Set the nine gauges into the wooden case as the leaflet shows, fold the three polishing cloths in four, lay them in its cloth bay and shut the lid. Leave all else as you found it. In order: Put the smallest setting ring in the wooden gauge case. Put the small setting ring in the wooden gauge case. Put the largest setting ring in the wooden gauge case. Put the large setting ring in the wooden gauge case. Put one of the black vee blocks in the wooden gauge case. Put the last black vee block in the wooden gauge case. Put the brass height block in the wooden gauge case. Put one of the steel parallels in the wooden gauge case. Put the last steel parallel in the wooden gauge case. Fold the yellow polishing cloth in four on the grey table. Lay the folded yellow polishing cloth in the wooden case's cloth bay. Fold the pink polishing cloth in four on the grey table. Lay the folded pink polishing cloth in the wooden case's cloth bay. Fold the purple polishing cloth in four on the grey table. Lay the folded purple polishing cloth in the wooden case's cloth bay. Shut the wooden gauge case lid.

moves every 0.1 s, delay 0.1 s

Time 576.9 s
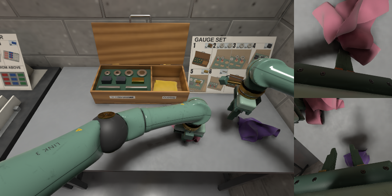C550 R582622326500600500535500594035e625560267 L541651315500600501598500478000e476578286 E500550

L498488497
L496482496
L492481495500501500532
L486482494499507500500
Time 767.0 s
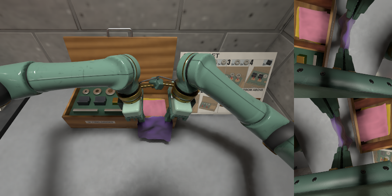C550 R516608312480598500500501600003e587586285 L495609314521598501499501400002e413556301 E500550

hold
hold
R499505505501500500500 L499505506502500500500
R499511512503500500500 L499510512503500500500
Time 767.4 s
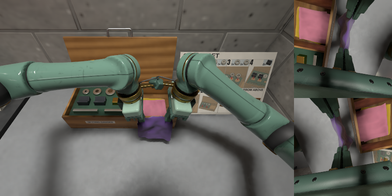C550 R516608312479598500500500600003e586587285 L495609314521598501498501400002e412557301 E500550

R499514515504499500500 L499513515503499500500
R499513516504499500500 L499512517504499500500
R500511517 L499510517
R500509518e488508497 L500508518
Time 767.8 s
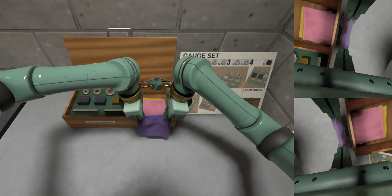C550 R516614319479598504499496600003e582592282 L495614321520598505499506400002e413560301 E500550

R500508519e486507498 L500507520
R500507520 L500507520
R500507520 L500507521
R500507520 L500506521
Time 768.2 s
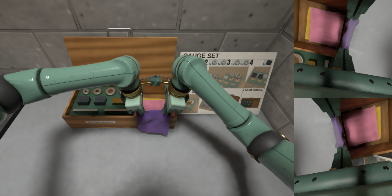C550 R516617327479598504499496600003e577594282 L495618329520598505499506400002e416562301 E500550

R500506520 L500506520
R500506519 L500507519
R500507517 L500507518
R500508516e488502501 L500507516
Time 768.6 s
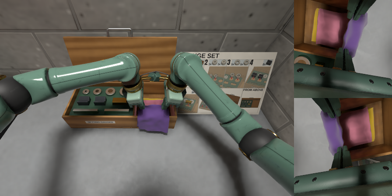C550 R516621336479598504499496600003e572594284 L495621338520598505499506400002e420564301 E500550

R500508515e488502501 L500508515
R500509514 L500509515
R500508514 L500508515
R500508514 L500508514
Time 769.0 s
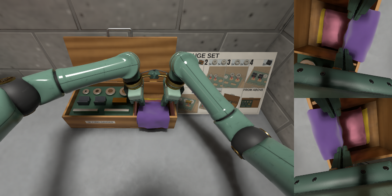C550 R516624342480598504499496600003e568593285 L495624344520598505499505400002e424565302 E500550

R500509514 L501509514
R500509514 L500509515
R500509515 L500509515
R500509515 L500509515
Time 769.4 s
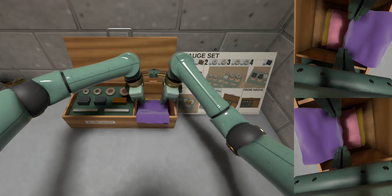C550 R516628348480598504500496600003e564591287 L495628350520598505499505400002e429567302 E500550

R500510514 L500509514
R501509513 L500509514
R500509511 L500509512
R500510509 L500509511
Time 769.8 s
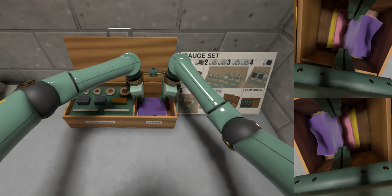C550 R516633355480598504499496600003e561589289 L495633357520598505499505400002e435568302 E500550

R500510508 L500509509
R500510508 L500510508
R500510508 L500510509
R500509508 L500509508
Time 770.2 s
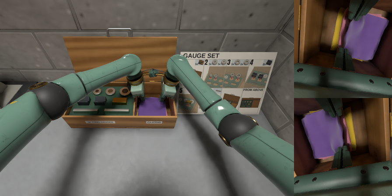C550 R515637358480598504499496600003e559587291 L495637360520598505499505400002e441569302 E500550

R500505505 L500505505501500500500
hold
hold
L500500499
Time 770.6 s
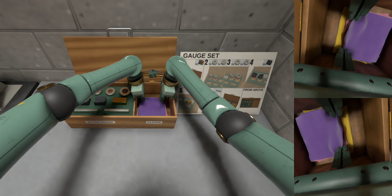C550 R515639360480598504499496600003e558586292 L495639362520598506499506400002e443570301 E500550

hold
hold
R501500499
L501499500
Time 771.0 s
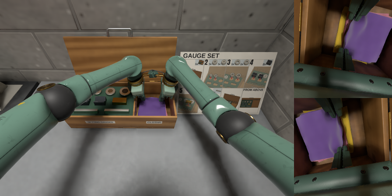C550 R516639360480598504499496600003e558586292 L495639362520598506499506400002e443570301 E500550

hold
hold
hold
R500501501500500500519 L500501501500500500519
R499502503 L500502503
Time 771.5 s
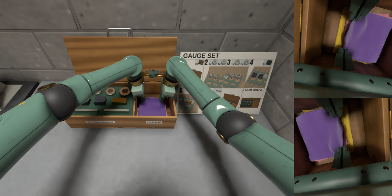C550 R516639360480598504500496600003e558586292 L495639362520598506499506400002e443570301 E500550

R498502504 L501503504
R498500504 L500501504
R499493503 L500493503
R500486501 L500486502
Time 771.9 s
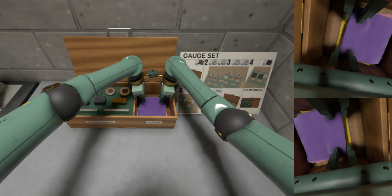C550 R515640361480598504499496600022e556584293 L496640364521598505499506400021e446569301 E500550

R500482501 L500482501
R500481500 L500480499
R500474497 L499474496
R500468494 L499468493
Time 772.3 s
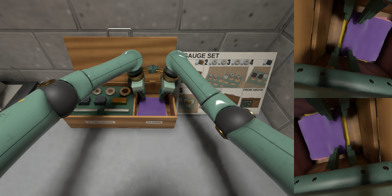C550 R515633362480598504500495600022e558583294 L496632364520598506499506400021e442566303 E500550

R500464492 L500465491
R500465491 L499466490
R504474483 L494475482e473489502
R508486475 L488486474
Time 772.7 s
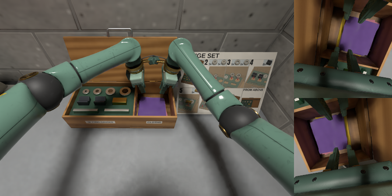C550 R515618358480598505500495600022e561583293 L495618361520598506499507400021e432561304 E500550

R510492469 L484493468
R509493471 L485494470
R506496481 L490496480
L496499492
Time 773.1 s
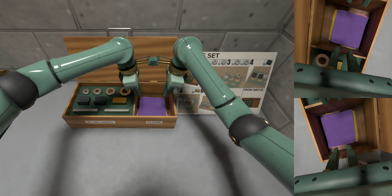C550 R519615347480598506500494600022e569589289 L489615349521598507499507400021e419561302 E500550

hold
hold
R506498487501500498500 L496485505505499501504
R511495474502500496500 L491470511511499503500
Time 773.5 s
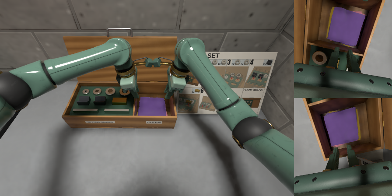C550 R520615345481598505500495600022e571589288 L488613349520598508499509400025e418560302 E500550

R514495467503501496500e535499491 L489462514514498504500
R515496467503501495500e535496491 L490463514514498504500
R515496467502500495500e531495491 L490463515513499504500
R514496467501500495500e529494493 L489463515513499504500
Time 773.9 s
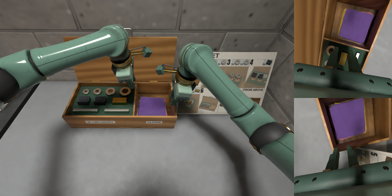C550 R525613333486599510500490599022e584589284 L484600355515595526501526403025e414551303 E500550

R513496468502500495500e531487496 L489464516513498503500
R514495468502501495500e531483496 L489465517513498503500
R514495467502501495500 L490466520513499503500
R514496467501501495500 L491468521512499503500
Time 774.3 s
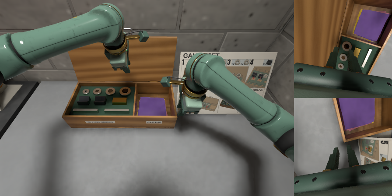C550 R531611320493599514500486599022e596583282 L480585362510589544501544410025e411545302 E500550

R514496467502500495500 L490470524511498503500
R513495469502500496500 L490471525511498504500
R509497479501500497500 L490471526512499504500
L491472525512499503500
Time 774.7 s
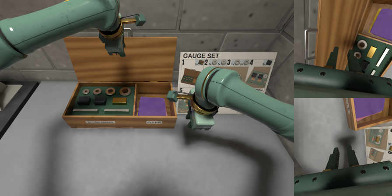C550 R536610307499598518500482598022e604578280 L476572372505582558500558418025e412540303 E500550

L491474526511499502500
L492478525510499502500
L494486524507499502500
L497494523
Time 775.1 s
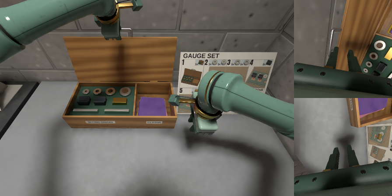C550 R537610306500599517499483599022e604578280 L472562383501572569499569428025e415538304 E500550

L499500523
L500503522
L500503514
hold
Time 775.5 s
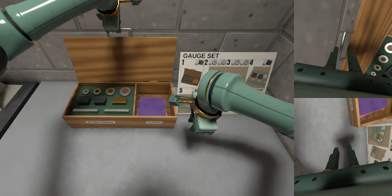C550 R537610306500599517499483599022e604578280 L472562392500572570499570428025e420539305 E500550

R500499499
hold
L500501501
L500506506
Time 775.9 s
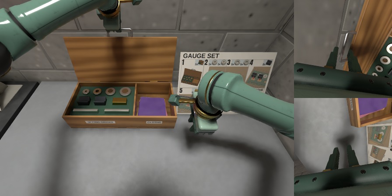C550 R537610306500599517499483599022e604578280 L472563393500571570499570429025e420539305 E500550

L500512510
L501515513
L501514513
L500512511
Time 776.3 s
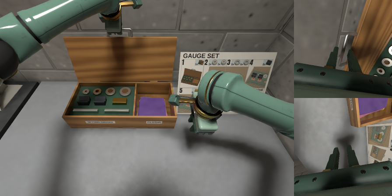C550 R537610306500599517499483599022e604578280 L472568398500572570499570428025e424541306 E500550

L500510508
L499508507
L500509508
L500509507
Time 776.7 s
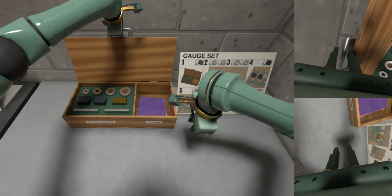C550 R537610307500599517499483599022e604578281 L472571401500571570499570429025e427543307 E500550

L500505503
hold
hold
L499500499500500500497
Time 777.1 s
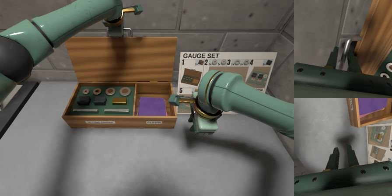C550 R537610306500599517499483599022e604578280 L472573402500571570499570429025e428543307 E500550

hold
L500500499500500500497
hold
L500499499500500500497
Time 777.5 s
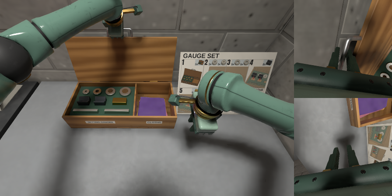C550 R537610306500599517499483599022e604578280 L472573402500572570499570428019e428543307 E500550

hold
L500499500501500500497
hold
L500500499500500500497
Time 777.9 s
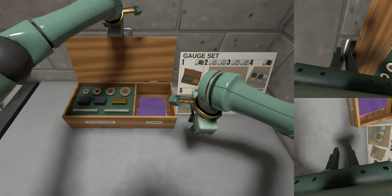C550 R537610306500599517499483599022e604578280 L472573402500571570499570429013e427543307 E500550

hold
L500500499500500500497
hold
hold
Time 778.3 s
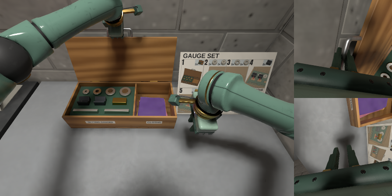C550 R537610306500599517499483599022e604578280 L472573402500571570499570429010e427543307 E500550

hold
L500499497
L500498493502500499500
L500496489504500499500
L500496486505499500500
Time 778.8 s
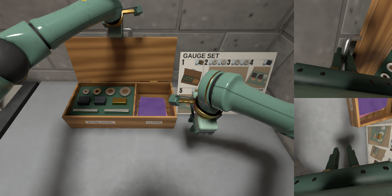C550 R537610306500599517499483599022e604578280 L472572400501569572499572431010e424544306 E500550

L500495482507499500500
L501495479508500499500
L501495476509500499500e476503493
L501496474509500499500
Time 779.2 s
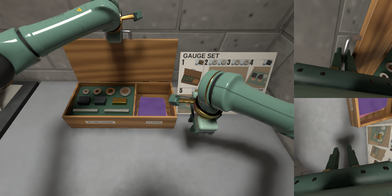C550 R537610306500599517499483599022e604578280 L472570392500560580499580440010e415546303 E500550

L502497471510500499500
L502497469511500499500
L502499468511500499500
L503500470511500499500
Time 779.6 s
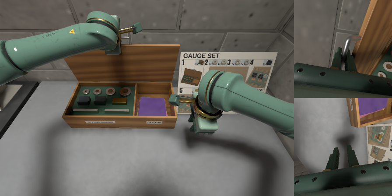C550 R537610306500599517499483599022e604578280 L472569380500546589499589454010e406550300 E500550

L503502470509500499500
L503503469507500499500
L503504469
L503506469e494507495
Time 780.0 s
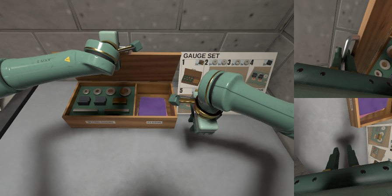C550 R537610306500599517499483599022e604578280 L472572367500537593499593463010e402556296 E500550

L503507469
L503508469
L503508469
L504509469500501499500
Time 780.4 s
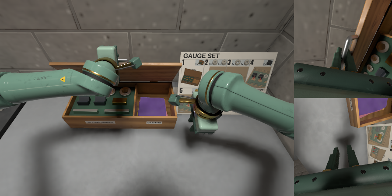C550 R537610306500599517499483599022e604578279 L472577356500536593499593464010e400561293 E500550

L504511468
L504513467
L504515467
L503518465e500513494
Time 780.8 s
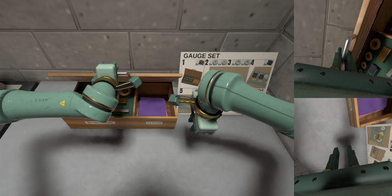C550 R537610306500599517499483599022e604578279 L472584346500531595499595469009e399568289 E500550

L503518467e501512495
L503523466e502515493
L503529466e502518492
L500497497500500500500
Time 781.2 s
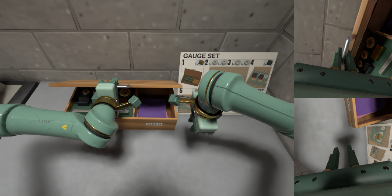C550 R537610306500599517500483599022e604578280 L471591341501520598499598480009e398571289 E500550

L500494502497500500500e499499501
L500493502e500499501
hold
hold
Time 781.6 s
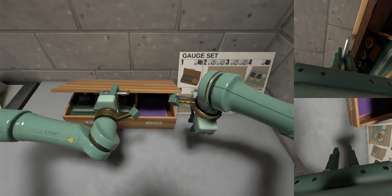C550 R537610307500599517499483599022e603578281 L471594339501513599499599487009e399573290 E500550

hold
L500481510
L500481510
L500483508
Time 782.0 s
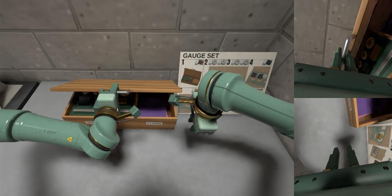C550 R537610306500599517499483599022e604578280 L472591340501514599499599486009e399573288 E500550

L500489504
hold
hold
L500500496493500500509
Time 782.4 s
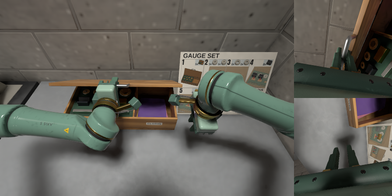C550 R537610306500599517499483599022e604578280 L471588342501518598499598482009e399571289 E500550

L500499495
L500498496
L500500496
L500500492
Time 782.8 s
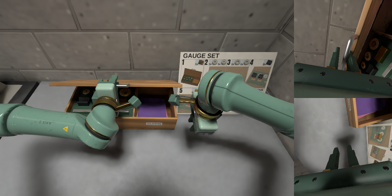C550 R537610306500599517499483599022e604578280 L471587342501517598499598483019e398570289 E500550

L500500488494499500500
L500499485
L500499482493499499500
L500505478492499499500
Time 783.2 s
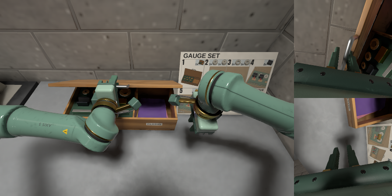C550 R537610306500599517499483599022e604578279 L471587339502518598499598483020e398571287 E500550

L500510476491498499500
L500514477492498499500
L500520477490498499500e504515493
L500525476e504515493
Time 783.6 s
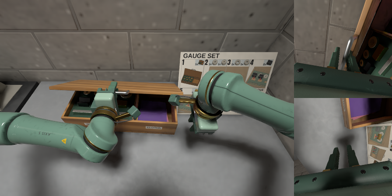C550 R537610306500599517499483599022e604578279 L471591335501514599499599486018e398575286 E500550

L501528476e503516491
L501531475e503519489
L499499498500500500500e500500500
L499496501498500500500
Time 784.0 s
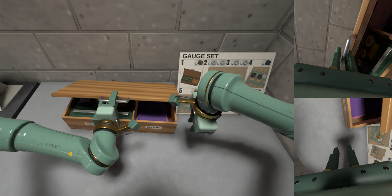C550 R537610307500598517500483598022e603579282 L470598333502502600498600499016e399578288 E500550

L500488507492499500497
hold
L499493507
hold
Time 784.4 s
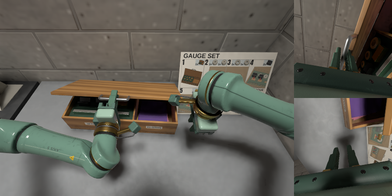C550 R537610306500599517499483599022e604578280 L471594332501502600499600498013e400578286 E500550

L499503502492500500509
L499501502498500500500
L499500502503500500500
L499499504506500500500
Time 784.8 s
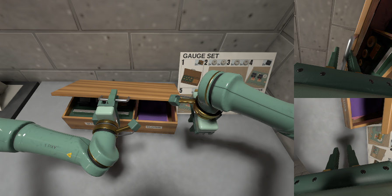C550 R537610307500599517499483599022e604578281 L471594332502504600499600496022e399578286 E500550

L499497504508500500500
L499497504509500500500
L500496504510500500500
L500496504510500500500
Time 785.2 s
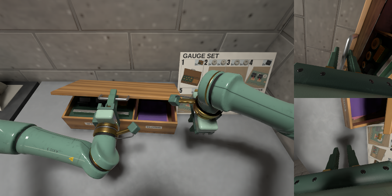C550 R537610307500599517499483599022e604578280 L471593332502492600500600508022e400579286 E500550

L500496504510500500500
L500498503507500500500
hold
hold
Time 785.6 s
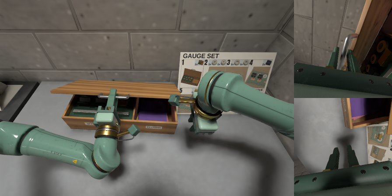C550 R537610307500599517499483599022e604578280 L471592332502484599501599516022e401580285 E500550

L500500501501500501500
L499500499
L499500497
L500500496
L500499495e502500501
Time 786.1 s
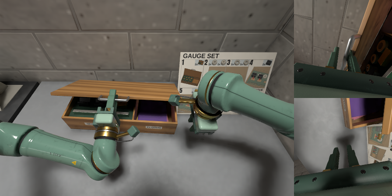C550 R537610306500599517499483599022e604578280 L471593331503483599500599517022e400580284 E500550

L500498494
L501497494
hold
hold
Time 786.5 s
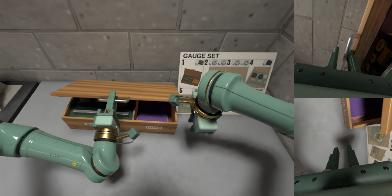C550 R537610306500599517499483599022e604578280 L471593329503483599500599517023e401580284 E500550

hold
L500499500500501500500
L500502502498502500500
L500505502496502500500
